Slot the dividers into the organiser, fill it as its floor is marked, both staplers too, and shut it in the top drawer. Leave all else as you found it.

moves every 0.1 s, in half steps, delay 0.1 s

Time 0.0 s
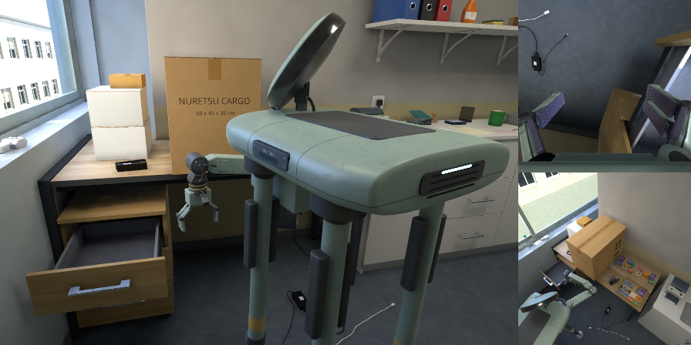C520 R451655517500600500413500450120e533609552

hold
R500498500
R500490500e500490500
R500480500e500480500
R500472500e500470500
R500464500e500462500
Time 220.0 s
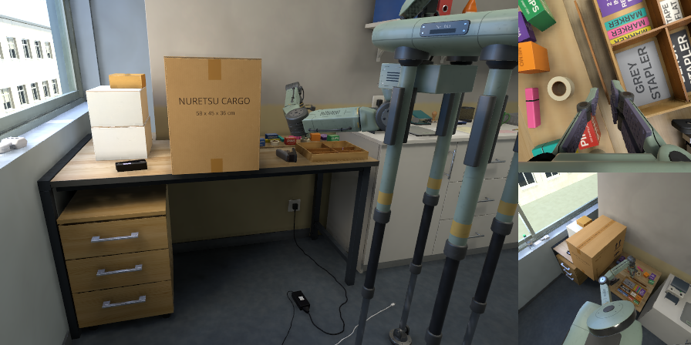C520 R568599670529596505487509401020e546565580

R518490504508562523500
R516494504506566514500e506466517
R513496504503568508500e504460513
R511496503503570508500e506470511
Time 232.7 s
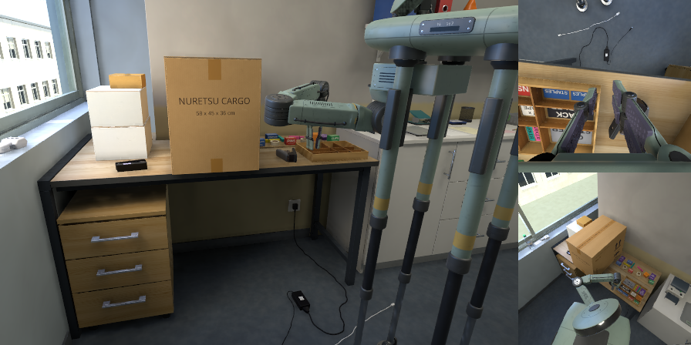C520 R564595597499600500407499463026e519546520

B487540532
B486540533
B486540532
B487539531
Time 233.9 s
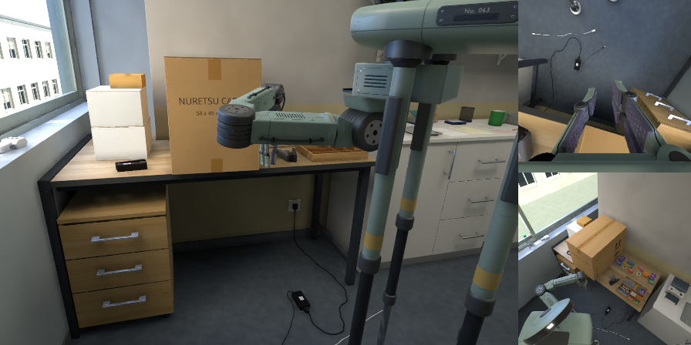C520 R514595534500600500419500442026e489546449

B505503505
B515506512
B527511521
B539516530
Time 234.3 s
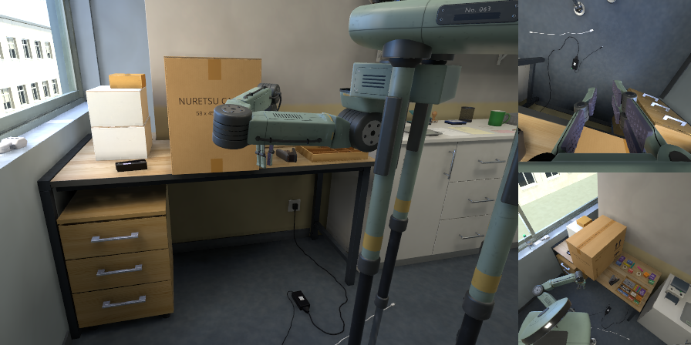C520 R510595532499600500420499440026e486546446

B548521537
B554524542
B557526544
B557526545
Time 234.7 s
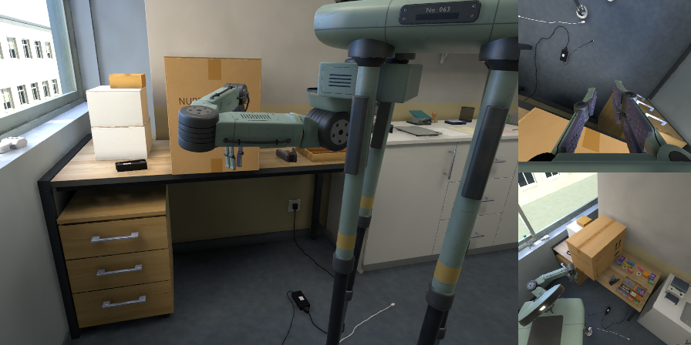C520 R474595523500600500428499430026e458546433

B556525545
B553523542
B546520537
B537516530
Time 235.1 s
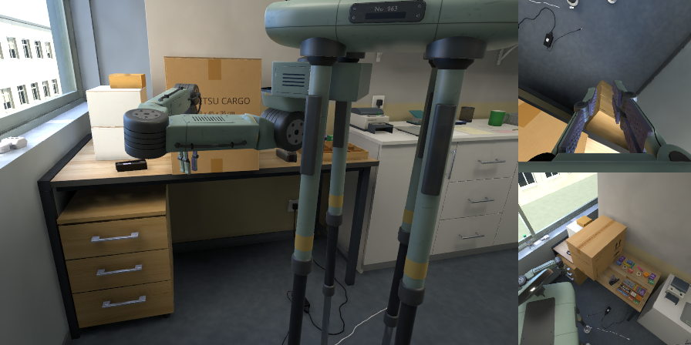C520 R441596511500600500437500422026e439546422

B528512522
B517507513
hold
hold
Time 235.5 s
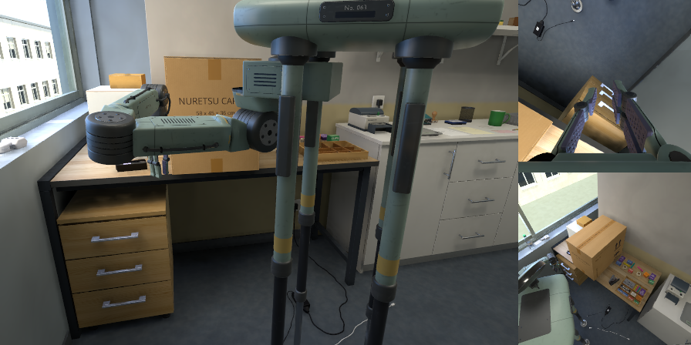C520 R422596502500600500442500418026e427546413

hold
hold
hold
hold
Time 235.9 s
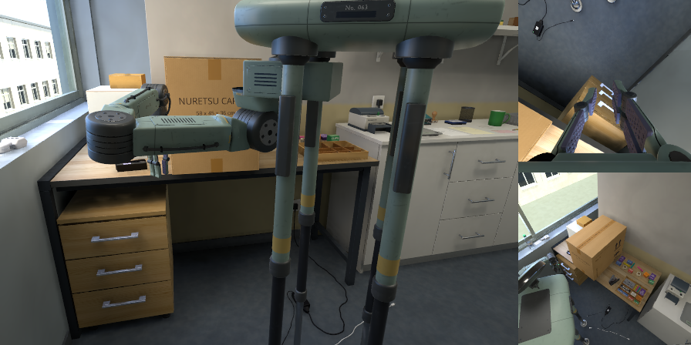C520 R423595502500600500442500418026e427546413

R483524500510492501500
R462550499521484501500
R442576496533476501500
R431590499540472500500e561602442
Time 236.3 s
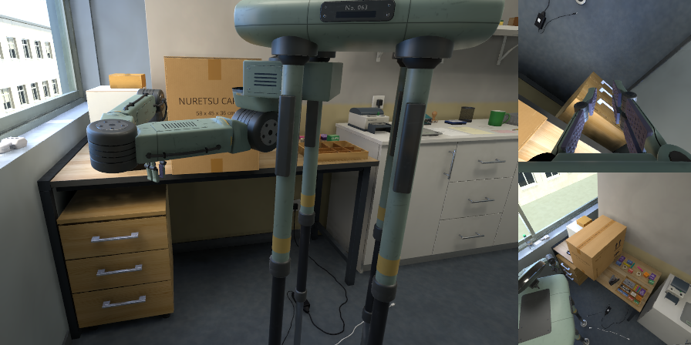C520 R419601502499600507447505415026e430552409

R426598500544470501500e574610446
R424600500545468503500
R425598504542468503500
R426598508544468501500
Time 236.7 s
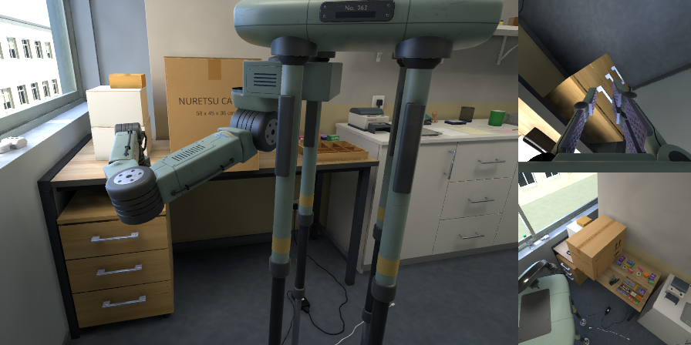C520 R403621502494593537467533412026e444576398

R431596515545474497500e568608511
R436588521545480494500e552594527
R441588525544482493500e542590542
R442586530545482492500
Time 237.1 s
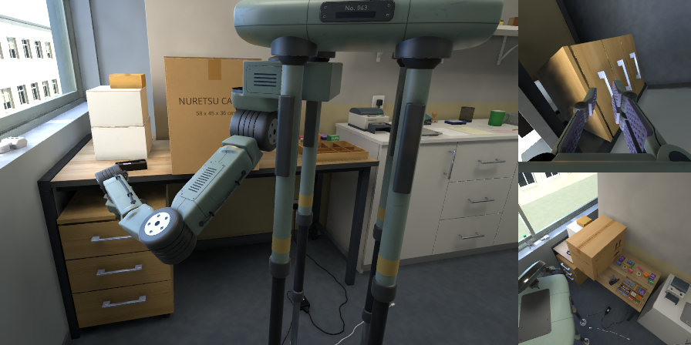C520 R388642505487576563485562423026e458599401

R442584532545482492500
R442586535544482490500
R443586534544482490500
R448578530540484492500
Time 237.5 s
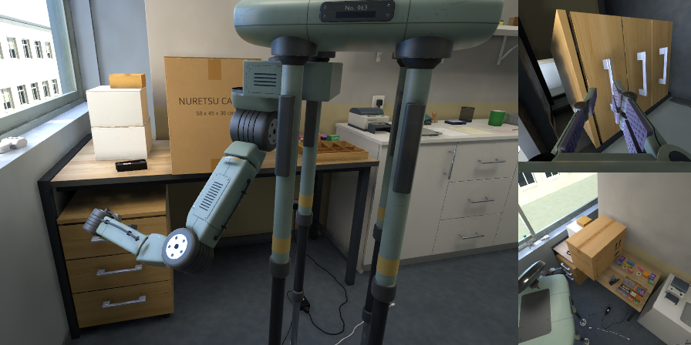C520 R376660512483553583499584446026e464618416

R459564524531486494500
R472544517521490496500
R486520508511494497500
R494506503
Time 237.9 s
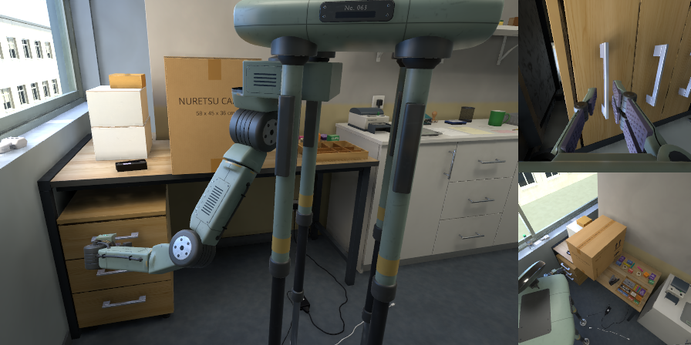C520 R367674517477533592507595468026e462626433

hold
hold
R493508521
R486516542
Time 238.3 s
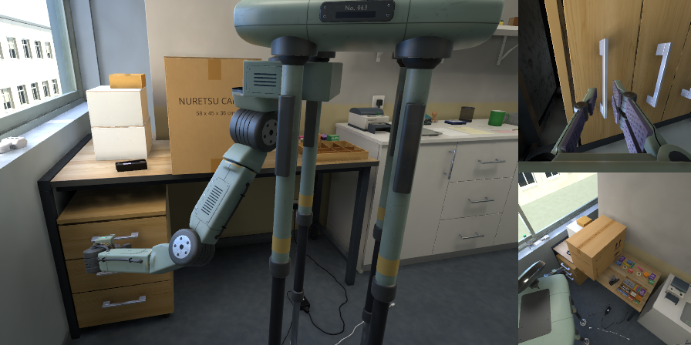C520 R366675518476531592508595470026e462626434

R486516548500498503500
R487514541500498503500e477494525
R490512535
R491510531
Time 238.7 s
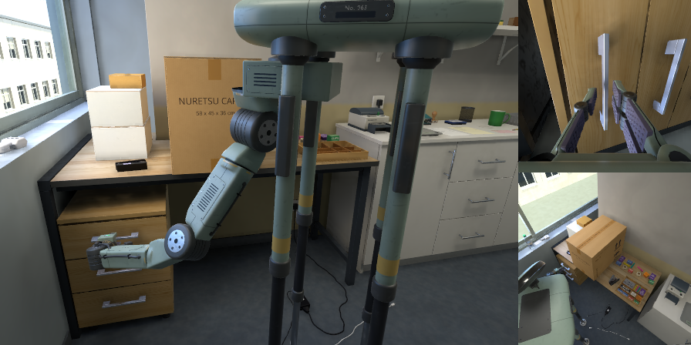C520 R364678527476531592507595470026e456625440

R496506518
hold
hold
R500500500500500500474
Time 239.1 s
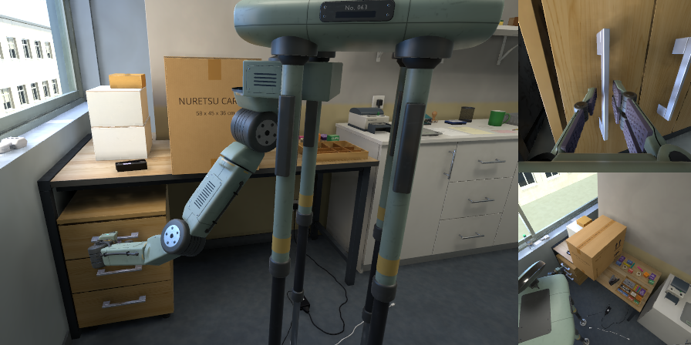C520 R362680531476531592507595470026e454624443

R500500500
hold
hold
hold
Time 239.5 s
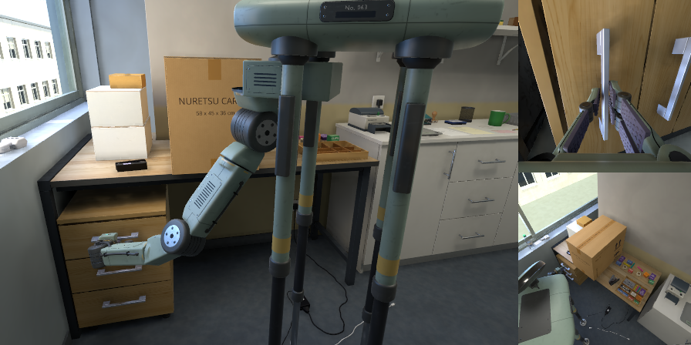C520 R362680531476531592507595470011e454624443

hold
hold
hold
R500498497
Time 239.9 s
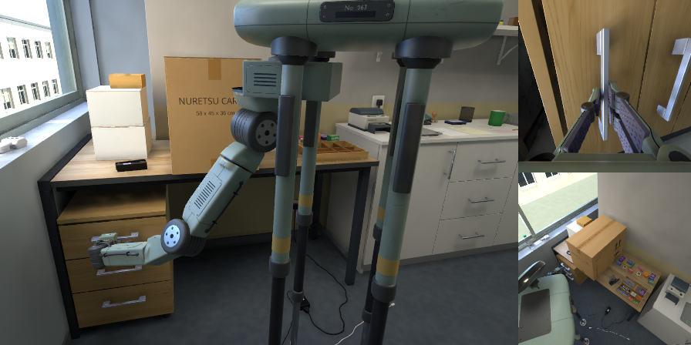C520 R362680531476531592508595470010e454624443

R504498487
R507498473
R513498453
R520498429
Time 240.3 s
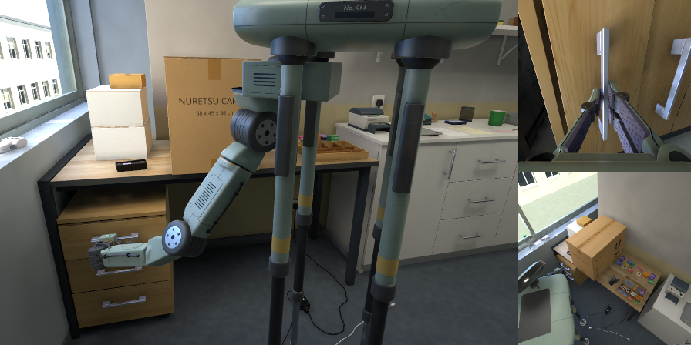C520 R363680529476530592508595471010e455625443

R523500415e537506452
R521500414
R521500414
R521500414
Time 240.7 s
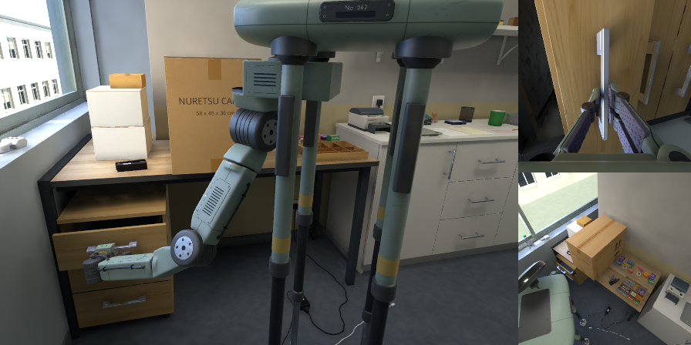C520 R368680511475530592508595471010e463627434

R521500414
R523500412e528496463
R521500411
R523500412
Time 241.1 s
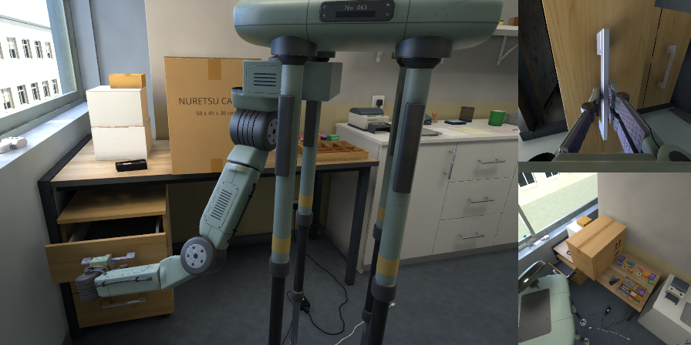C520 R373680492475530592508596471010e470627427

R521500411
R523500412
R521500411e514488466
R521500414e511486466
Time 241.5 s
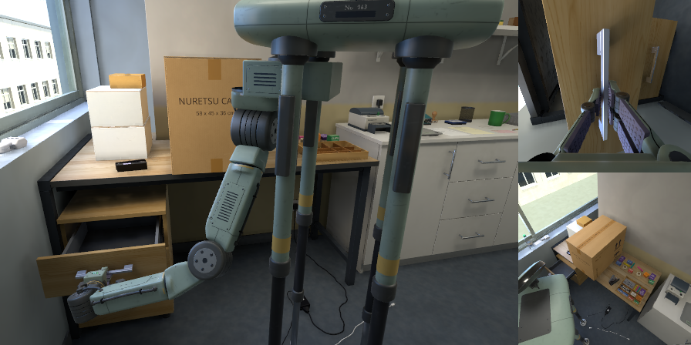C520 R378680473475529592508596472010e476627422

R518500422e509486472
R514500438
R510500453
R507498465
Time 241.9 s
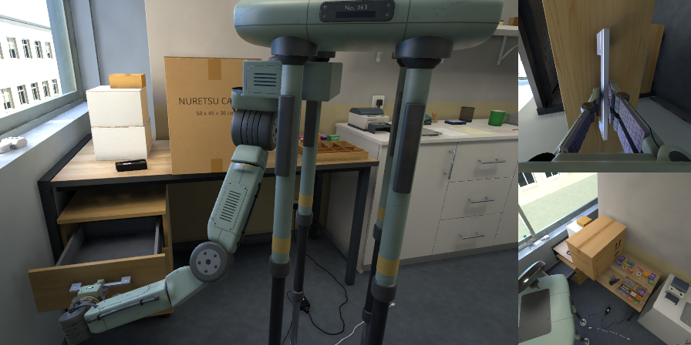C520 R382680458475529592508596472010e478624416

R503498480
hold
hold
R499498499497500500518
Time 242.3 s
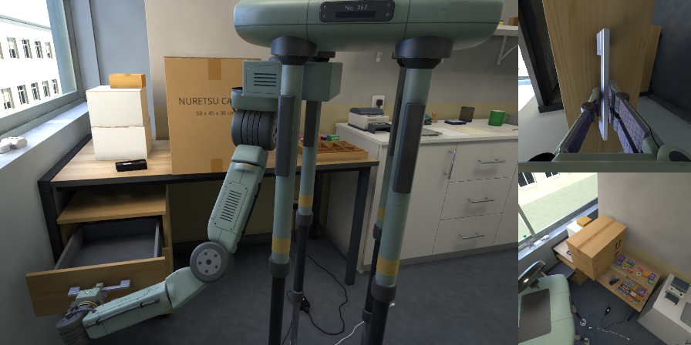C520 R383680455475530592508596471010e478624415

hold
hold
hold
hold
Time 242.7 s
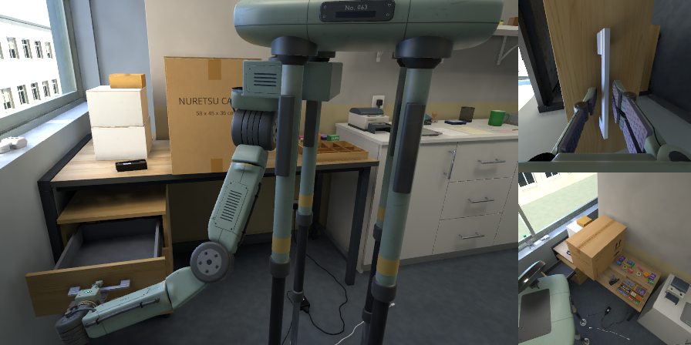C520 R382679454475530592508595471028e478624415

hold
R500500497
R507492476
R513480453499502501500
R516460451490506507500
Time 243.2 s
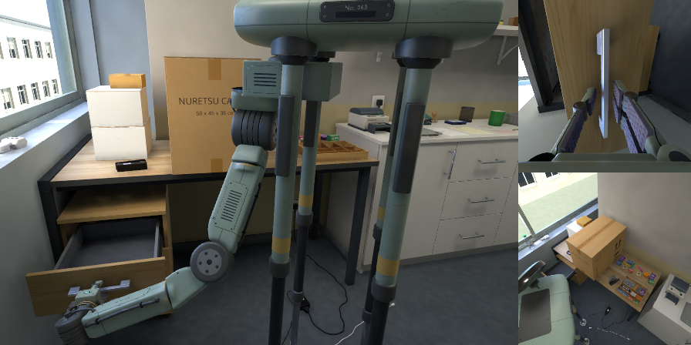C520 R383679452475531592508595470028e479623414

R514442463480512514500e530478459
R511420486467522524500e533470451
R511400503458528531500e531466449
R510396516455528534500e523462452
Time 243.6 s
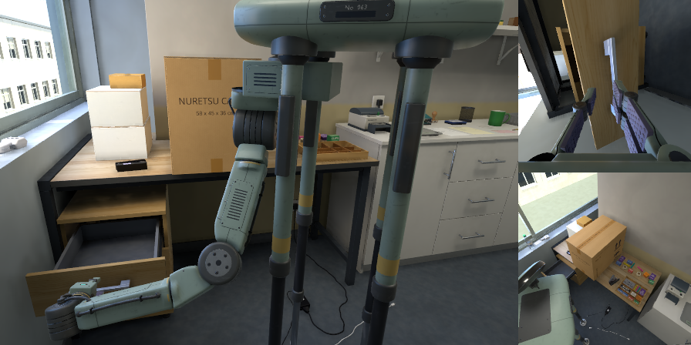C520 R386666444480542588494589456028e485619405

R506396520453530535532e509452449
R503404531455532534500
R500408542458534534500
R496414555465542530500
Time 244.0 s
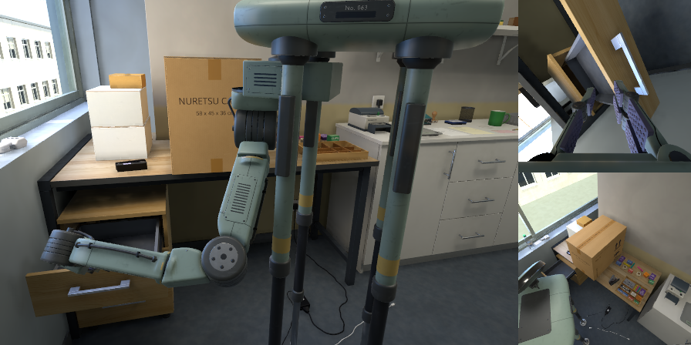C520 R387642450484569570457559432037e485606393

R490422566472552525500
R484430581476558524500e400432493
R484436589477558523500
R483440593476556521500
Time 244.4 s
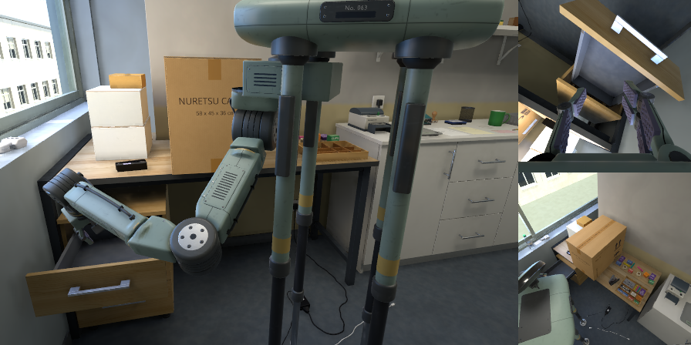C520 R385627463493580559426535443060e471595391

R482440598475556523500
R480442596477556523500e391426547
R480442596477556523500e397422558
R480440599476556524500e400420572
